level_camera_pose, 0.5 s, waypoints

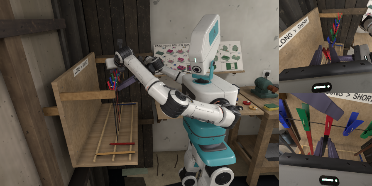R -134 376 976, -87 50 -1, -1 0 100, 17. L -154 270 983, -31 48 82, 93 -2 37, 27. Base. Camera 1658, -2 39 92, 100 5 0
R466594494413550499499500600017 L461567496469548582593498537027 B500500500

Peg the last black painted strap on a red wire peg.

R466594494414550499498499600000 L462568495468549581593500537064
